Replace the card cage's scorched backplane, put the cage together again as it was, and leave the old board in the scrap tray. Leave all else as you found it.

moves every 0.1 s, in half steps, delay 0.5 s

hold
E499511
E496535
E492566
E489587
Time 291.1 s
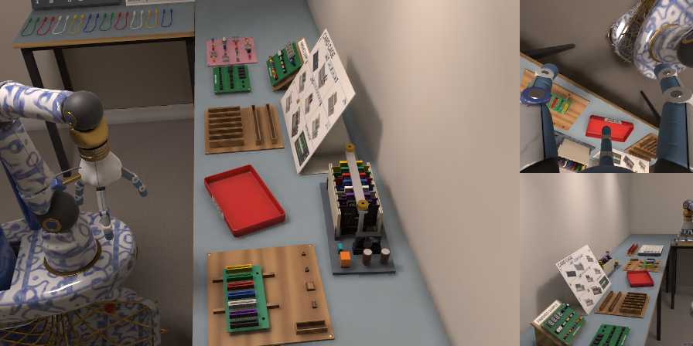C539 R413701469500600501483500599142t500418647i571541647m429541647e346661509

E489586
E492563
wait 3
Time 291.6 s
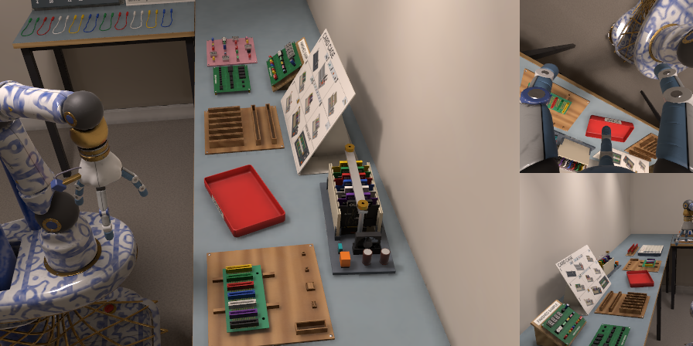C539 R413701469501600501483500599142t500418647i571541647m429541647e346661510

hold
hold
hold
hold
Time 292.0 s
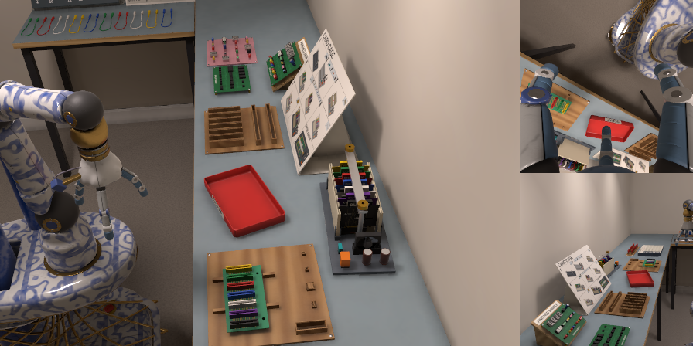C539 R413701469501600501483500599142t500418647i571541647m429541647e346661510

R500496500
R500490500e500490500
R500480500e500480500
R500472500e500470500
R500464500e500464500
R500456500e500458500
R500450500e502456500
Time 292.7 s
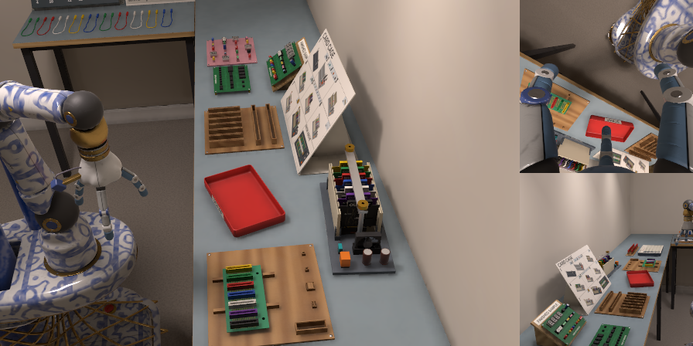C539 R413700469501600501483500599142t500418647i571541647m429541647e346660509

R500448500e502456500
R500450500e502456500
R500456500e500456500
R500458500e500456500
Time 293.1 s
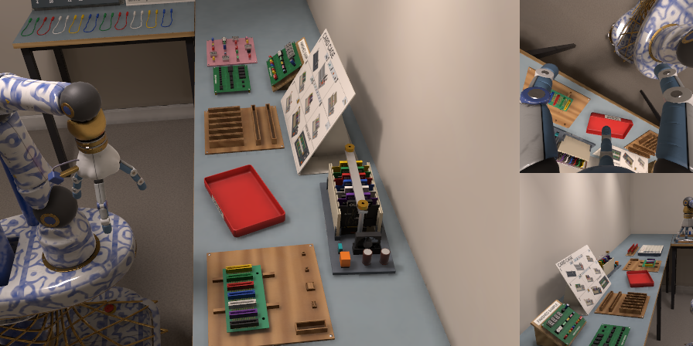C539 R413694469501600501483500599142t500418647i571541647m429541647e346653510

R500458500e500456500
R500456500e500456500
R500458500e500456500
R500456500e500456500
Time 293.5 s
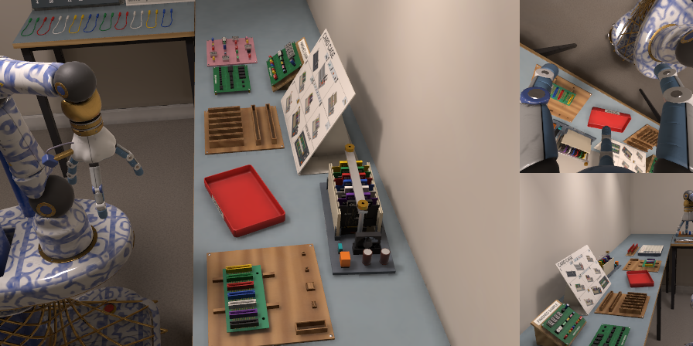C539 R413683469501600501483500599142t500418647i571541647m429541647e347644510

R500454500e500456500
R500456500e500456500
R500458500e500456500
R500456500e500456500
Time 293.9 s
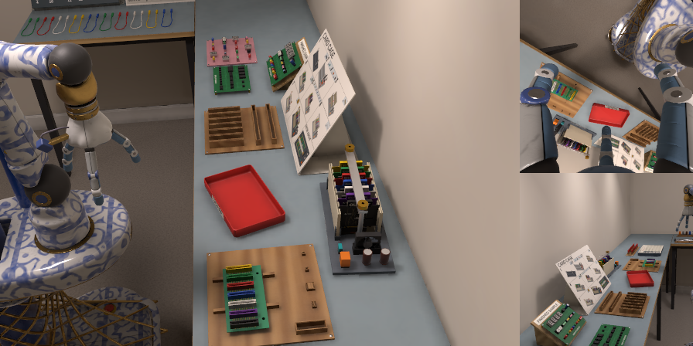C539 R413674469500600501483500599142t500418647i571541647m429541647e347634510

R500454500e500456500
R500456500e500456500
R500456500e500456500
R500456500e500456500
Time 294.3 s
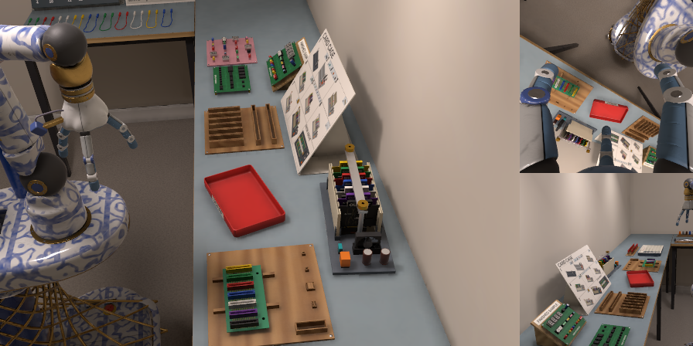C539 R413665469500600501483500599142t500418647i571541647m429541647e347625510

R500456500e500456500
R500456500e500456500
R502458500e500456500
R500458500e500456500
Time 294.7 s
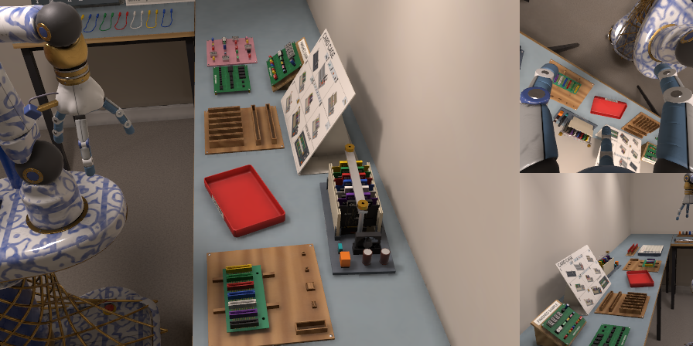C539 R413656469500600501483500599142t500418647i571541647m429541647e347616510

R500458500e500456500
R500456500e500456500
R500454500e500456498
R500456500e500456500
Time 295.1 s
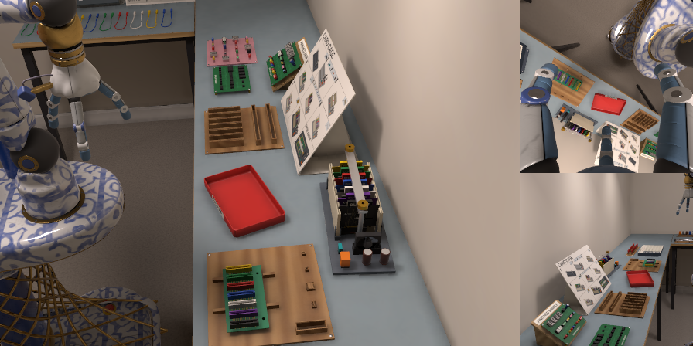C539 R413646469500600501483500599142t500418647i571541647m429541647e347607510

R500460500e498456500
R500468500e496456499
R500478500e496468499
R500486500e498484500
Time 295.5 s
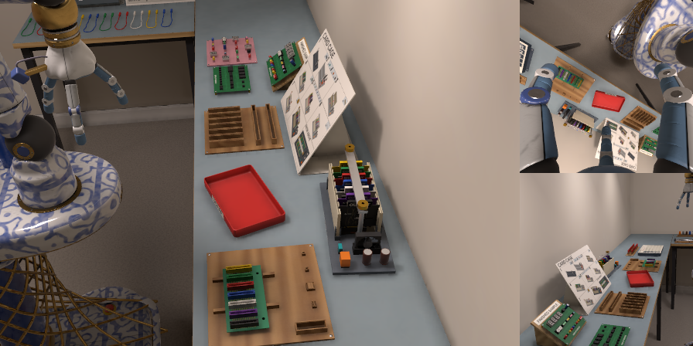C539 R413637469500600501483500599142t500418647i571541647m429541647e347598510

hold
hold
hold
hold
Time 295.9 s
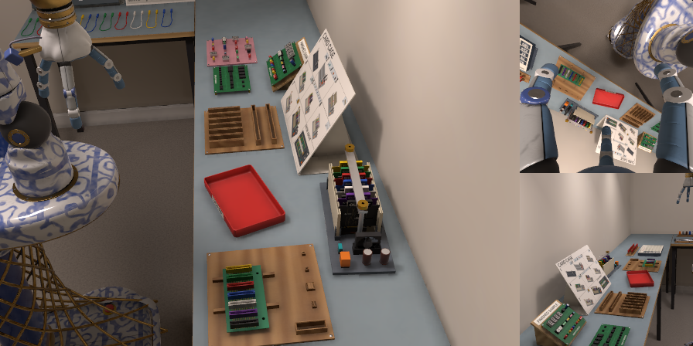C539 R413630470500600501483499599142t500418647i571541647m429541647e346589509

B501500500
B505499499
B513497497
B522496495
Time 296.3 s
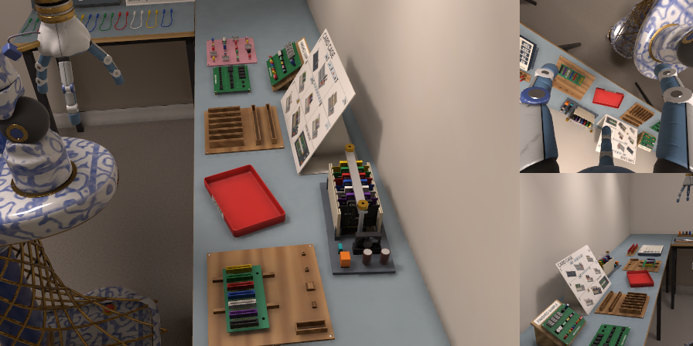C539 R413629470500600501483500599142t500418647i571541647m429541647e346589509

B530494493
B537493492
B542491491
R502500498 B545491490
B547491489
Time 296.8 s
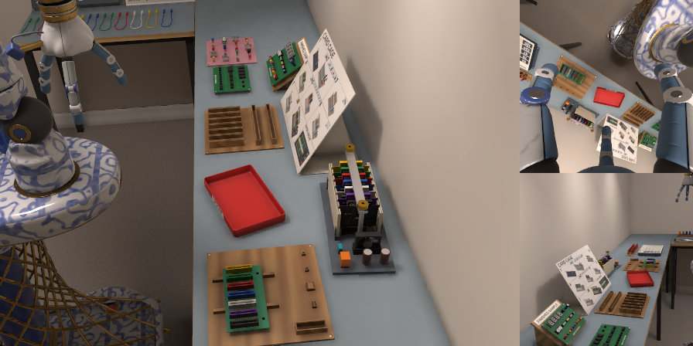C539 R417629469501600501484500599142t500418647i571541647m429541647e351589509

B548491489
B547490489
B544491490
B539492491
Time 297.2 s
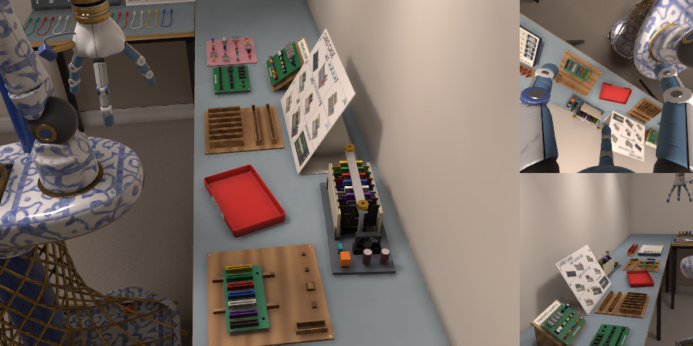C539 R434629466500600501486500599142t500418647i571541647m429541647e368589509

B533494493
B526495494
B518496496
B509498498
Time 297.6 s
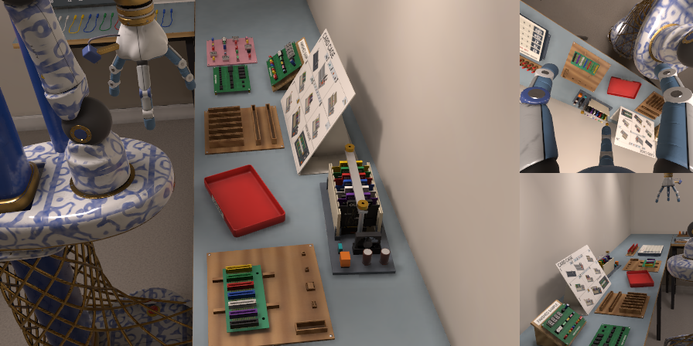C539 R452629463500600501490499599142t500418647i571541647m429541647e388589507

hold
hold
hold
hold
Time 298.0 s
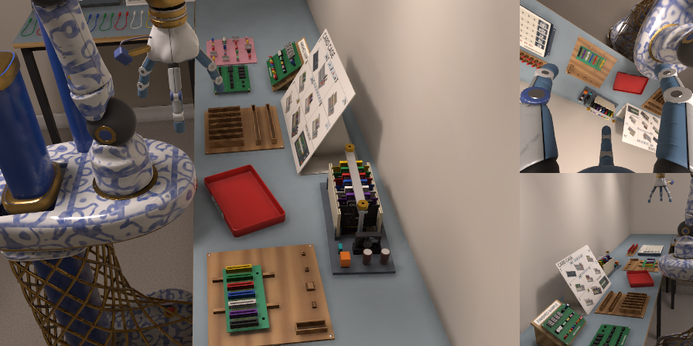C539 R463629461500600501491500600142t500418647i571541647m429541647e400589506

hold
hold
hold
hold
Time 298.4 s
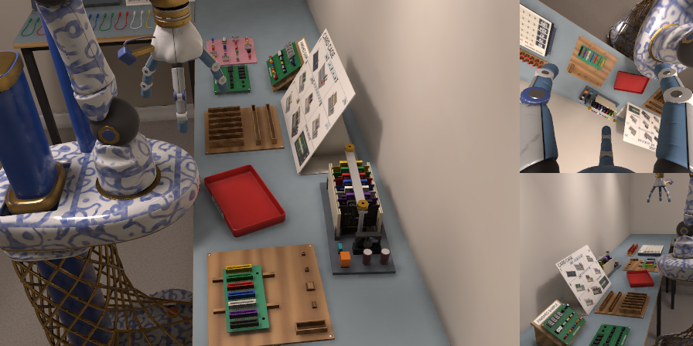C539 R463629461501600501491500600142t500418647i571541647m429541647e400589506

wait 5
R522512506500510500500t500503500i497499500m503498500
R545528514500518500500t500509500i493496500m507496500
R566542520500522500500t500512500i490494500m510494500
R578548523500520500500t500510500i491494500m509495500
R582550525500520500500t500507500i491495500m509495500
R584552526500518500500t500505500i491495500m509495500
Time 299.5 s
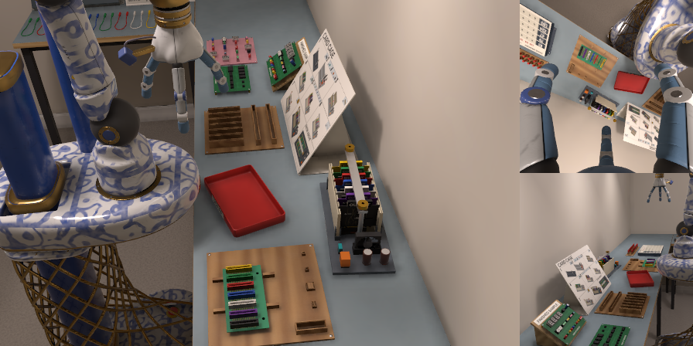C539 R464629461501600500494500600142t500419647i570540647m430540647e401589506

R584554526500518498500t500505500i491495500m509495500
R582554525500518498500t500506500i491495500m509495500
R582554525500518498500t500507500i491495500m509495500
R582556525500516498500t500508500i491495500m509495500
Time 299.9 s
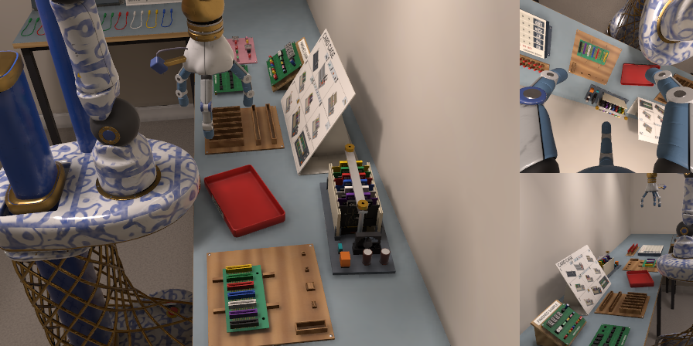C539 R480639466500600500509500600118t500433647i558533647m442533647e411588506

R582556525500516498500t500508500i490494500m510494500
R582556525500516498500t500508500i490494500m510494500
R582558525498516498500t500508500i490494500m510494500
R580560525498516498500t500508500i489494500m511494500
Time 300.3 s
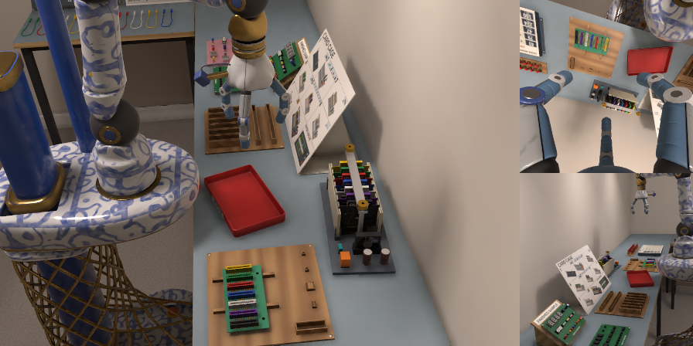C539 R497650471499600501522499598096t500440647i547527647m453527647e425588506

R578560525500516498500t500511499i489493499m511494499
R578560523500516498500t500512499i493496499m507496499
R578562523500518498500t500512500i495497500m505497500
R578562523500518498500t500512500i497498500m504498500
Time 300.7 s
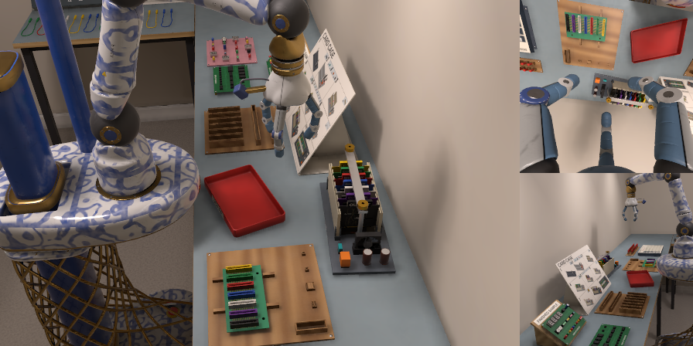C539 R514662476499600500533500594071t500450647i535520647m465520647e440592507

R576564523500516498500t500502500i495497499m504497499
R574568521500516498500t500514495i480488491m520488491
R570572520500516498500t500504500i499500500m500499500
R565576518498518498500t500509497i492495496m509495496
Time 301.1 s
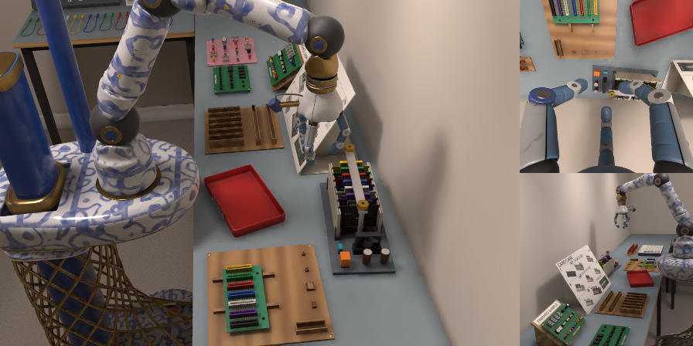C539 R530675481499600500545500589046t500465646i525514646m475515646e456599508

R553580517498518498500t500497502i509506504m491506504
R539582512500516498500
R522570506500510498500
R508552501t500499501
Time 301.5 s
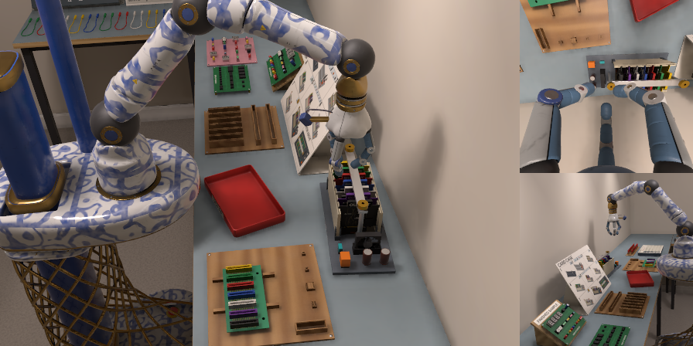C539 R546689485499600500555500584020t500477644i513507643m487507643e471610509

R500528500
Ri501500500
hold
hold
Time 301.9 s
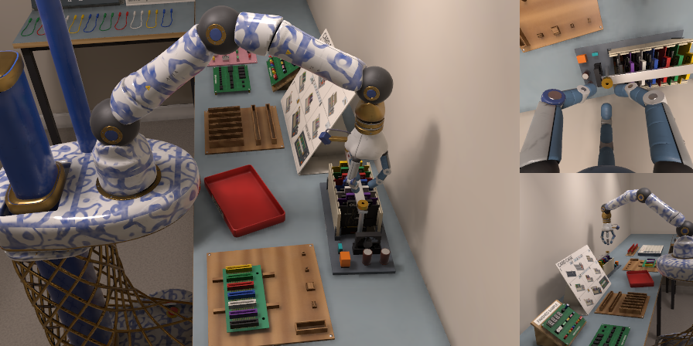C539 R555705488499600500564500577034t500474646i521512646m479512646e480620510

hold
R506520501e509514507
R510540503t500503500i498499500m502498500
R508544503t500505500i496498500m504497500
R502532500t500505500i496498500m504497500
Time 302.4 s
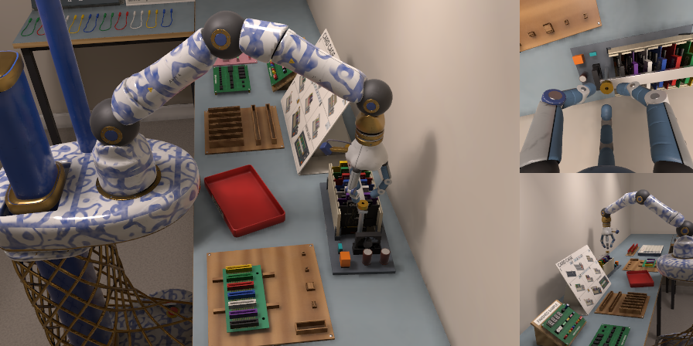C539 R555709488500600500564500577036t500474647i522513647m478513647e481621510

R498516498t500505500i496497500m505497500
R500506500t500502500i496497500m504498500
Rt500504498i495497497m505497497
Rt500509496i490495494m510494494
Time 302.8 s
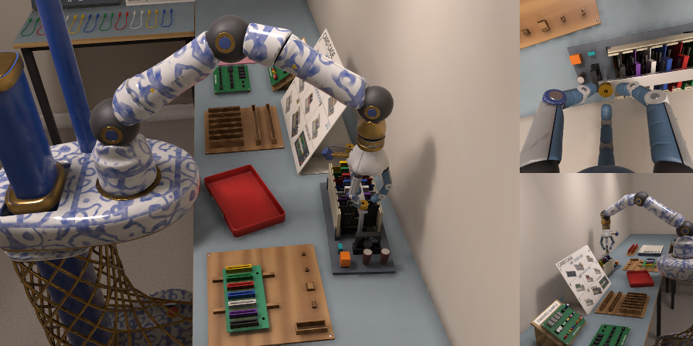C539 R556715488500600500564500577031t500477647i521512647m479512647e483624510

Rt500511495i489494494m512494493
R500498500502492500500t500511495i489494494m512494493
R500498502502478500500t500511494i488493493m513493493
R500498502500444500500t500513494i486492492m515492492
